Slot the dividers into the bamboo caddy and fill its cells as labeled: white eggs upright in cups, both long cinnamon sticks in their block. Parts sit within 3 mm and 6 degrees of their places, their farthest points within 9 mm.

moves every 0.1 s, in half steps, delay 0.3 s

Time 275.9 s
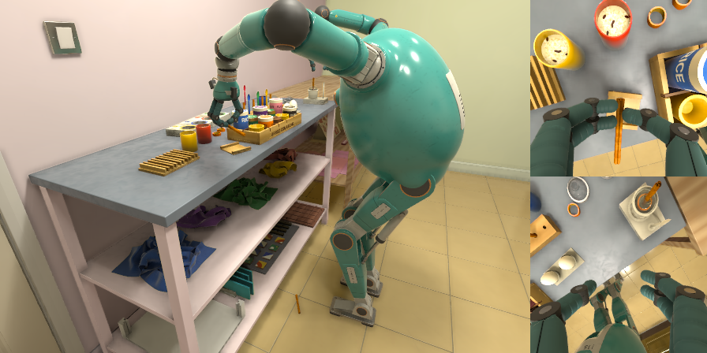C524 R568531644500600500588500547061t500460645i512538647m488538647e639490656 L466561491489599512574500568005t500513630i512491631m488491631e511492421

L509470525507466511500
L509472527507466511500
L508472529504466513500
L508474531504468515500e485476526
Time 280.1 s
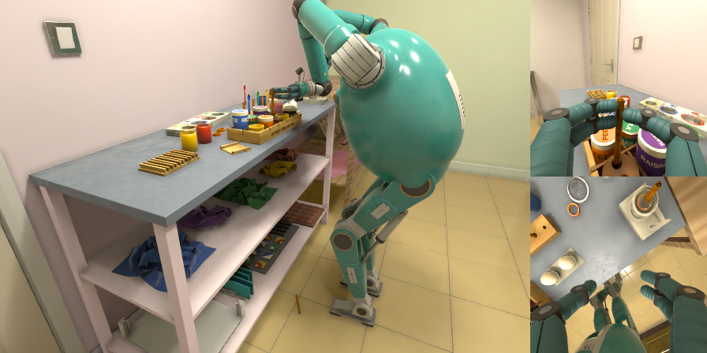C524 R568531644500600500588500547061t500460645i512538647m488538647e639490656 L506544535411501454454501589005t500513630i512491631m488491631e536474545

hold
L500504500
L500508500
L502510502
L502510502
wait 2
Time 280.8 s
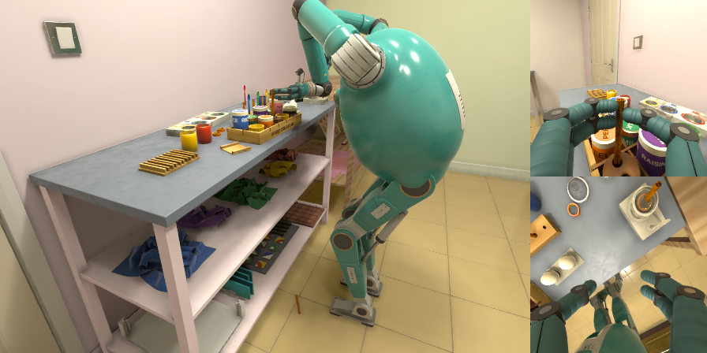C524 R568531644500600500588500547061t500460645i512538647m488538647e639490656 L506544535412501453453501588005t500513630i512491631m488491631e536475546

hold
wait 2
L500512500
L500522500
L500526500
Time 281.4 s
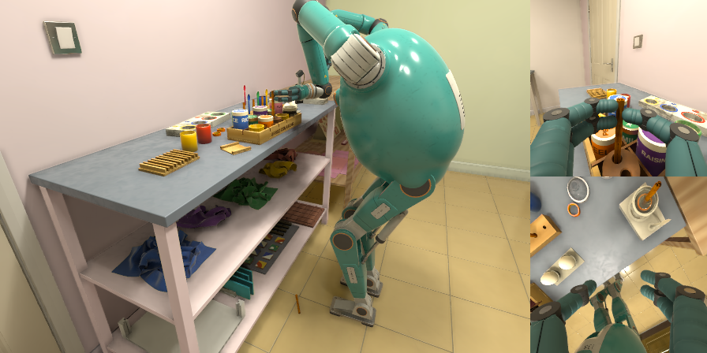C524 R568531644500600500588500547061t500460645i512538647m488538647e639490656 L506546536412501453453501588005t500513630i512491631m488491631e536476547

L500524500
L500516502
hold
L499500504
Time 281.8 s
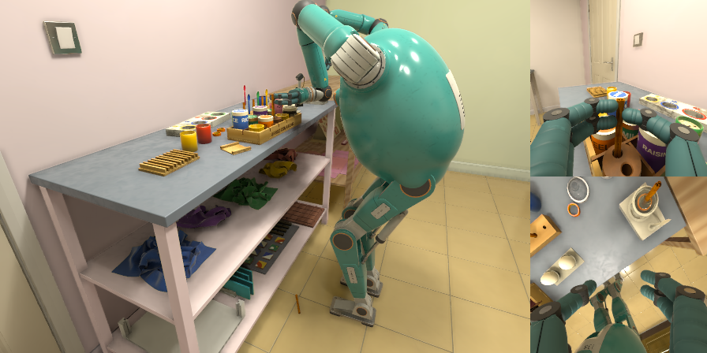C524 R568531644500600500588500547061t500460645i512538647m488538647e639490656 L506549536412501453453501588005t500513630i512491631m488491631e536480548

hold
L501500504
hold
hold
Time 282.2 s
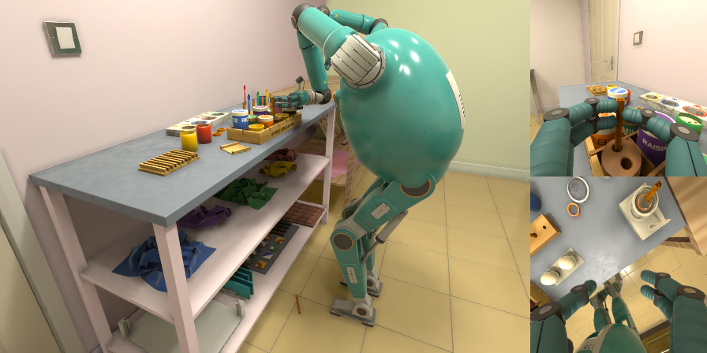C524 R568530644500600500588500547061t500460645i512538647m488538647e639490656 L506552536412500453453501588005t500513630i512491631m488491631e536482549

hold
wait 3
L498500500502500498500
L496500498504500497500
hold
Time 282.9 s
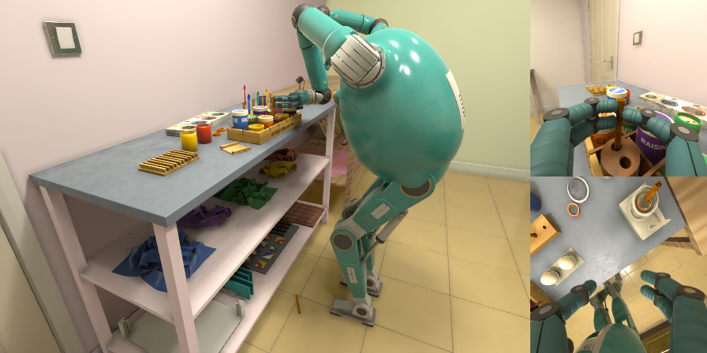C524 R568531644500600500588500547061t500460645i512538647m488538647e639490656 L506552536412501453453501588005t500513630i512491631m488491631e536482549

L498500500
hold
hold
hold
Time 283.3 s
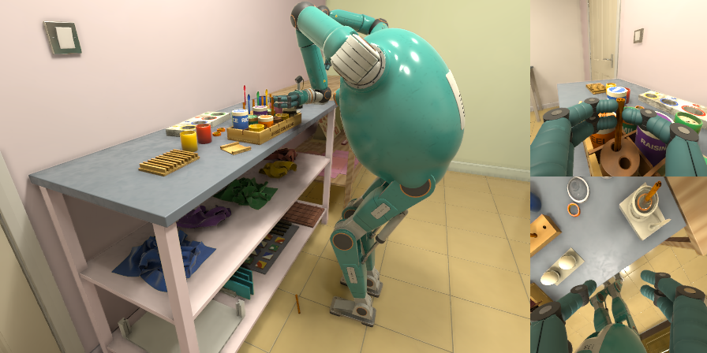C524 R568530644500600500588500547061t500460645i512538647m488538647e639490656 L506552536412503453453500589005t500513630i512491631m488491631e535481549

hold
hold
L500500498
hold
L502500498
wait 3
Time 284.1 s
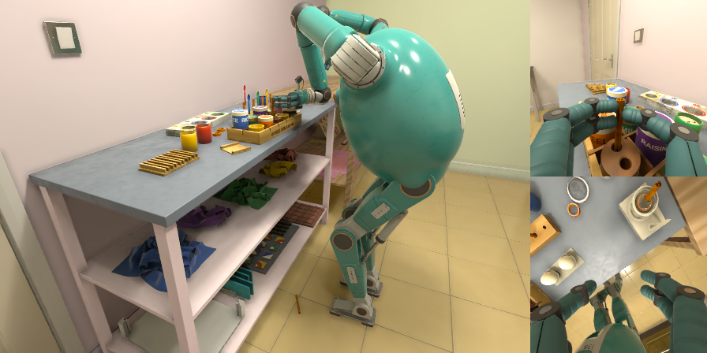C524 R568531644500600500588500547061t500460645i512538647m488538647e639490656 L506552536412503453453500588005t500513630i512491631m488491631e535481549

hold
hold
L500502500
L500504500
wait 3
Lt500497498i500502499m500502499
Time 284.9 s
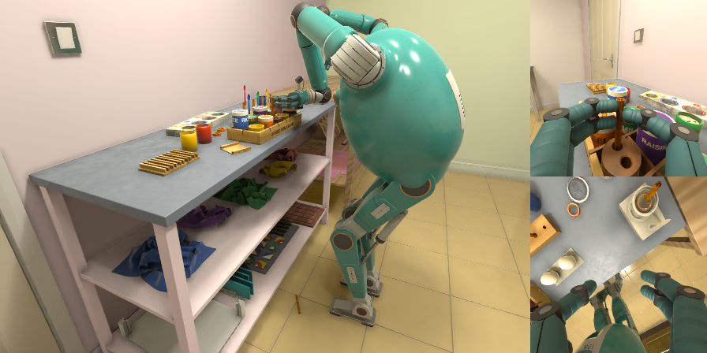C524 R568531644500600500588500547061t500460645i512538647m488538647e639490656 L506552536412503453453500588005t500513630i512491631m488491631e535481549

Lt500501500i500501500m500501500
Lt500502500i500498500m500498500
Lt500503500i500497500m500497500
Lt500506500i500492500m500492500
Lt500504500
hold
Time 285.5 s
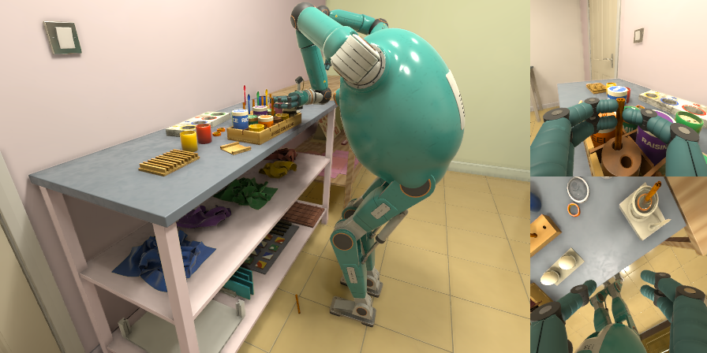C524 R568531644500600500588500547061t500460645i512538647m488538647e639490656 L506552536412503453453500588005t500514630i512491631m488491631e535481549

hold
hold
hold
hold
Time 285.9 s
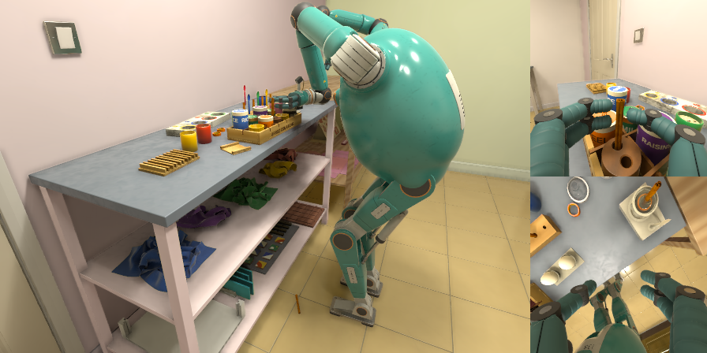C524 R568531644500600500588500547061t500460645i512538647m488538647e639490656 L506552536412503453453500588017t500518630i512484631m488484631e535481549

hold
L500482498t500501500i500498500m500498500
L500464498
L500456500500498498500
L498460498502496496500
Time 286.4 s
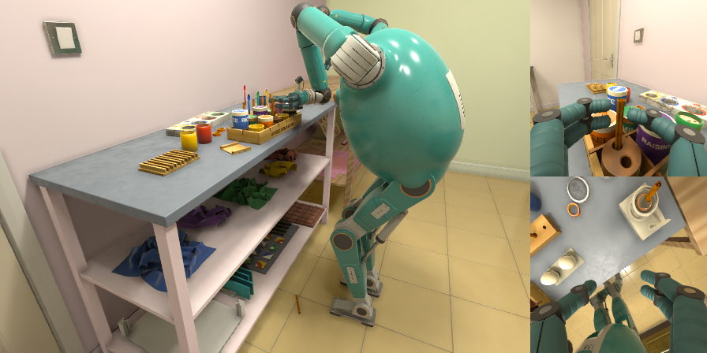C524 R568531644500600500588500547061t500460645i512538647m488538647e639490656 L506552536412503453453500588018t500519630i512483631m488483631e535481549

L498470488505492491500
L499482476508486485500
L500488468512480481500
L499490464515476478500
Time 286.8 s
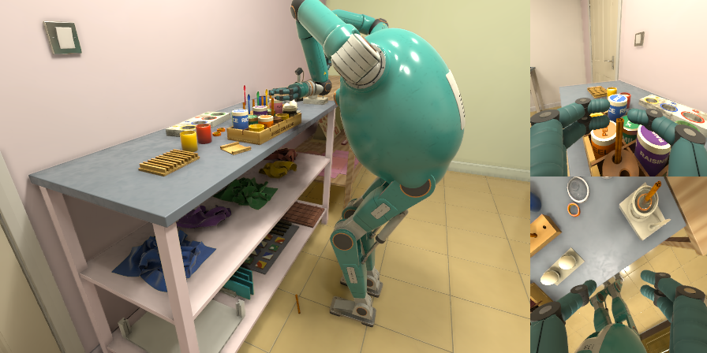C524 R568530644500600500588500547061t500460645i512538647m488538647e639490656 L506544535412505452452500588021t500520630i512481631m488481631e534473544

L499494464517476478500
L497496463517476478500
L496496465519476478500
L498494466521476480500
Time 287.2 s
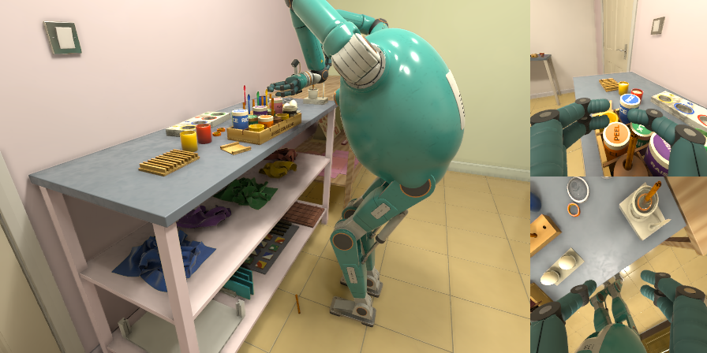C524 R568531644500600500588500547061t500460645i512538647m488538647e639490656 L506541529421521442441500580021t500520630i512481631m488481631e527464534

L498496466521476480500
L498498467523476481500e456490420
L498498467522476483500e449502415
L496498467522476485500e457502412
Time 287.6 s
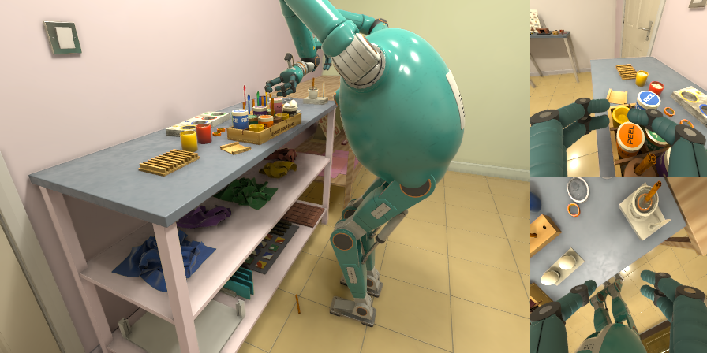C524 R568531644500600500588500547061t500460645i512538647m488538647e639490656 L506540521438542434427500568021t500520630i512481631m488481631e518458519

L496496467524476485500e463504409
L498496467524476487500e460516402
L498498467524476487500e468518401
L498500466526476489500e481518401
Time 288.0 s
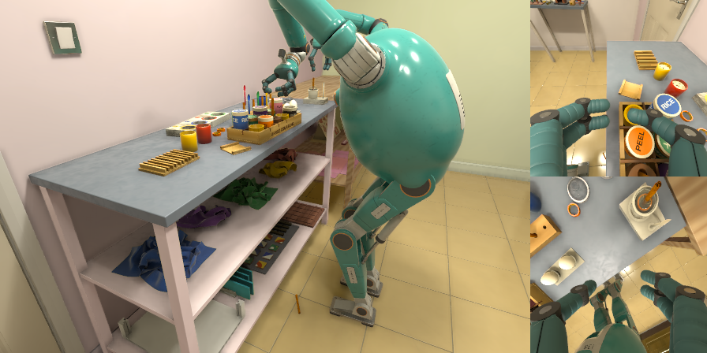C524 R568530644500600500588500547061t500460645i512538647m488538647e639490656 L506540514455559433417500556021t500520630i512481631m488481631e508457500

L498498467527476491500e481526397
L498500466525476491500e485534395
L496500465525476491500
L498500466527476493500e503540396
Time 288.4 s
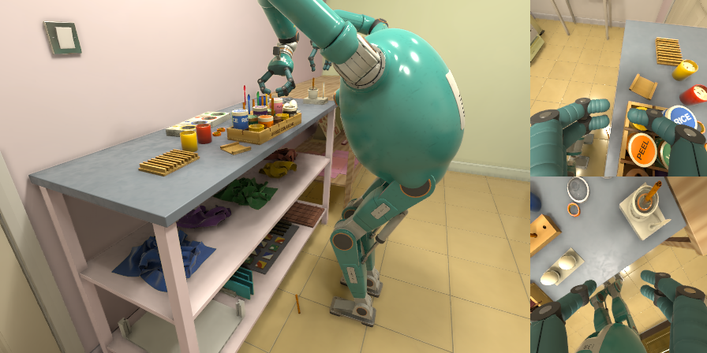C524 R568531644500600500588500547061t500460645i512538647m488538647e639490656 L506540507474575439408500540021t500520630i512481631m488481631e501460478

L501498464527476495500e508550394
L499500462527476495500
L499502464529476496500
L499502464529476498500
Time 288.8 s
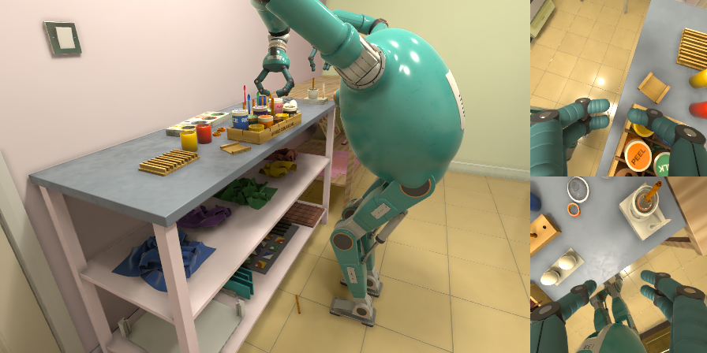C524 R568530644500600500588500547061t500460645i512538647m488538647e639490656 L506540499491589455402500520021t500520630i512481631m488481631e500468455

L501504460528478500500
L501504460528478502500
L499508462526478503500
L501510464524478503500e563560436
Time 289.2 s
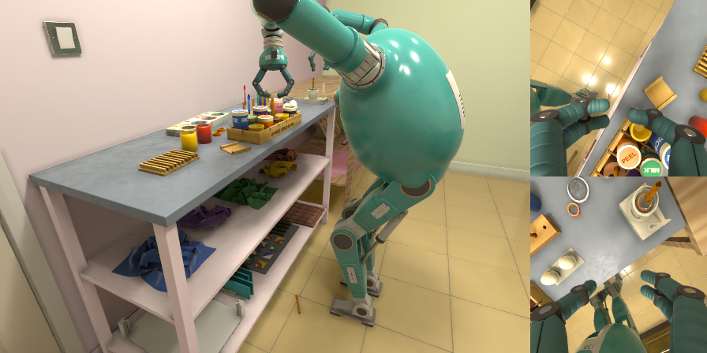C524 R568531644500600500588500547061t500460645i512538647m488538647e639490656 L506541491500597474400501501021t500520630i512481631m488481631e506480432

L501512474518484502500e555540453
L500510484510490501500
L499506494
L500502500502498500500
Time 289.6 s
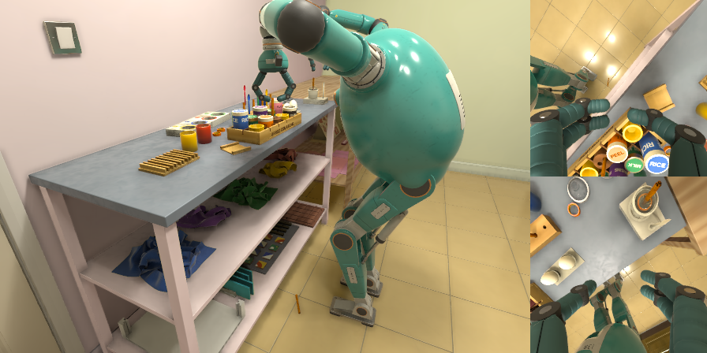C524 R568530644500600500588500547061t500460645i512538647m488538647e639490656 L506542483501600495401500484021t500520630i512481631m488481631e519495414

hold
L500500500
B499500499
B492501492
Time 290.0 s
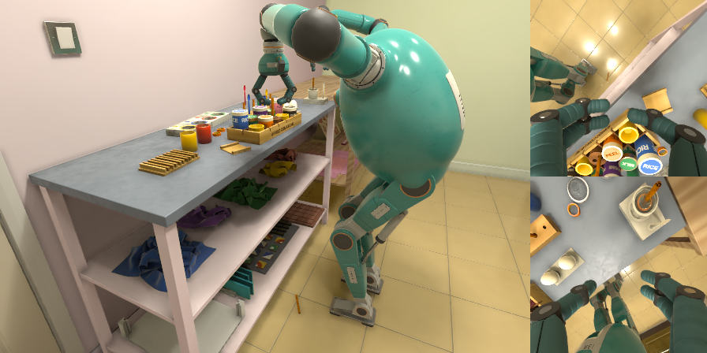C524 R568530644500600500588500547061t500460645i512538647m488538647e639490656 L506544481500600500402500480021t500520630i512481631m488481631e524498410

B480502480
B466504466
B454506454
B446508446
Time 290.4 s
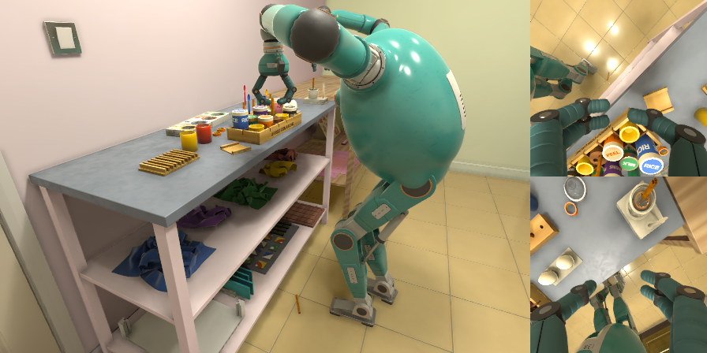C524 R571531644501600500589499546061t500460645i512538647m488538647e641490655 L506544482501600500402501481021t500520630i512481631m488481631e524498410

B442508443
B441508442
B445508445
B453507451
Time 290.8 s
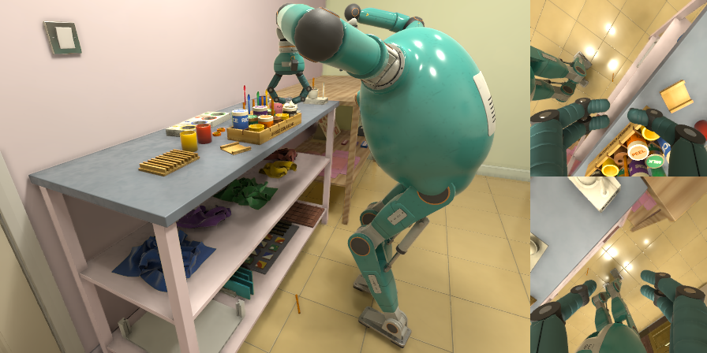C524 R606531634500600500595500532061t500460645i512538647m488538647e673490638 L519544484501600500400501495021t500520630i512481631m488481631e525498411

B464505463
B476503476
B490501489
hold
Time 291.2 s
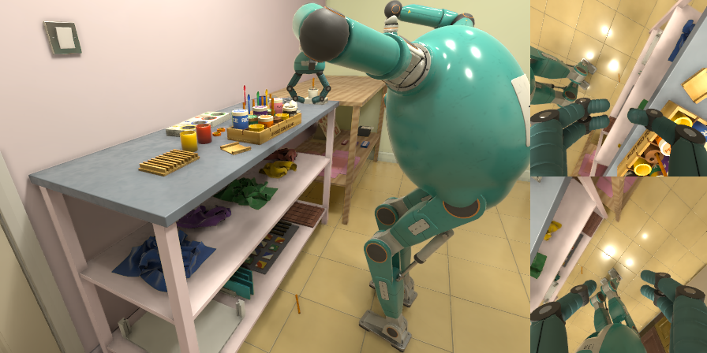C524 R643530618500600500599500517061t500460645i512538647m488538647e712490610 L533544483500600500401500511021t500520630i512481631m488481631e527498411

hold
hold
hold
hold
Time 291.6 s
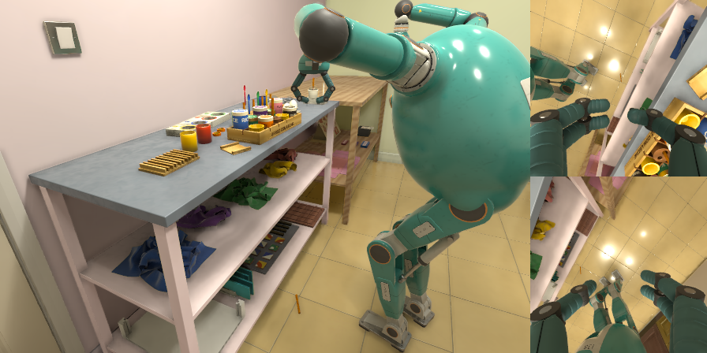C524 R649531615500600500599500514061t500460645i512538647m488538647e721490602 L535544484500600500401500515021t500520630i512481631m488481631e527498411

hold
hold
L504510513
L509520525
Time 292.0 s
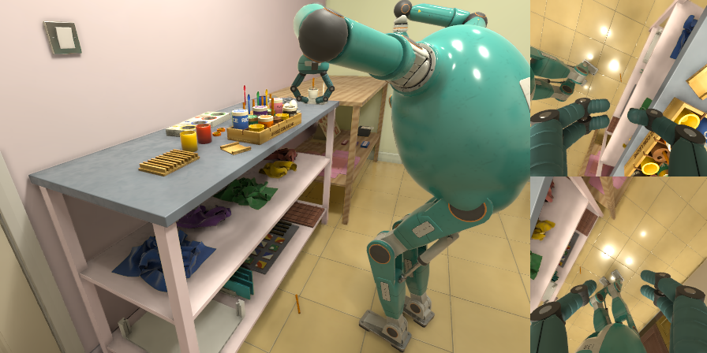C524 R649530615500600500599500514061t500460645i512538647m488538647e720490602 L535544484500600500401500514021t500520630i512481631m488481631e527498411

L509522527500498500500e480492528
L507520525e479502525
L507518521500498500500e481502524
L508518519
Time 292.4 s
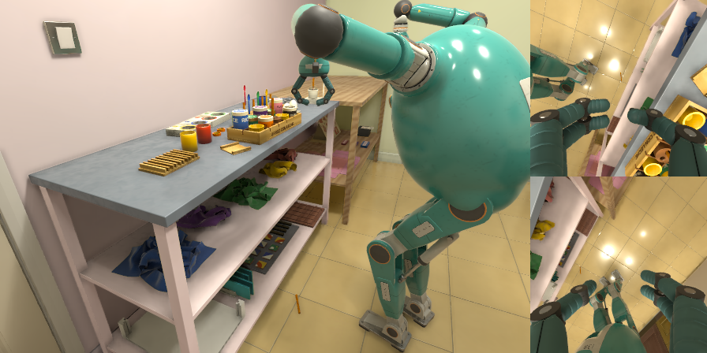C524 R649530615500600500599500514061t500460645i512538647m488538647e720490602 L536547487501600500401501514021t500520630i512481631m488481631e525497414

L507518521500498500500
L509522525
L515544540500498500500e489442553
L519566555502496500500e489414585
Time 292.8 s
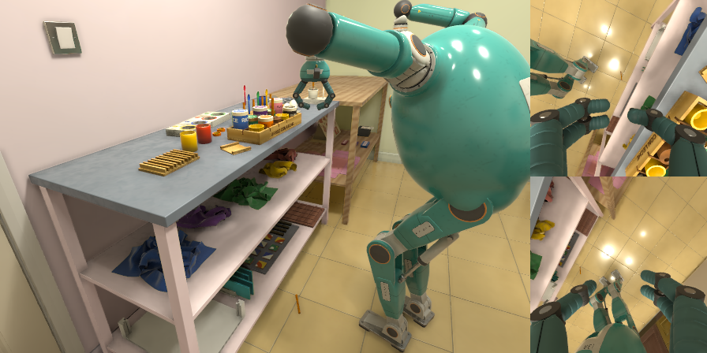C524 R649531615500600500599500514061t500460645i512538647m488538647e720490602 L538551492501600500401501513021t500520630i512481631m488481631e522496419

L517576553502494502500e487426599
L517580542500494500500e478472596
L512584530502496498500e472516579
L508588517502496498500e468540560
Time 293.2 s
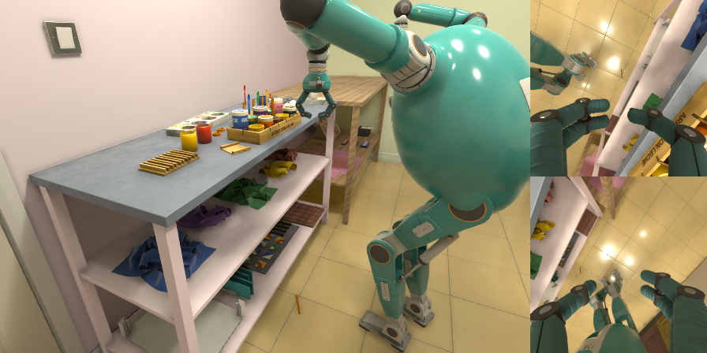C524 R649530615500600500599500514061t500460645i512538647m488538647e720490602 L541562502500600500401500510021t500520630i512481631m488481631e519482432

L503594504502496498500e468558542
L501600494502496500500e470572530
L500600486502494500500e473572519
L499600480502494500500e479562520
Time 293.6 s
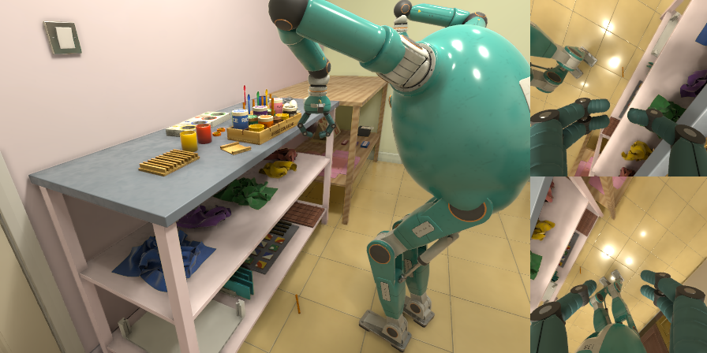C524 R649530615500600500599500514061t500460645i512538647m488538647e720490602 L543578507500600499400500507021t500520630i512481631m488481631e514482451

L497598473502494500500e484564514
Re500500500 L496598469500496500500e485570504
L494596469500496500500e489566505
L496596465502496500500e492566497
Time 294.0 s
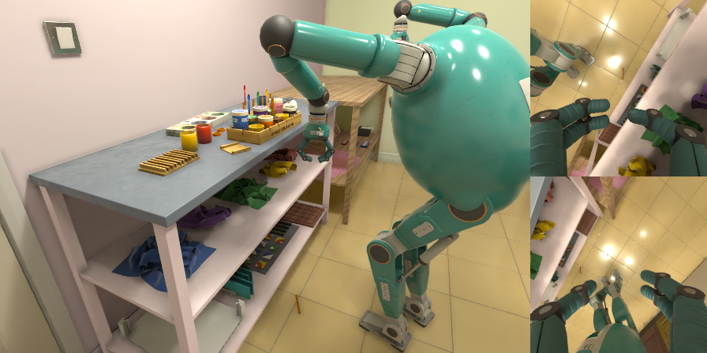C524 R649530615500600500599500514061t500460645i512538647m488538647e720490602 L543601505500600500400500503021t500520630i512481631m488481631e508497457

L496588465502496500500e498570488
L496580469500496500500e499562492
L495560475500496500500
L498538486
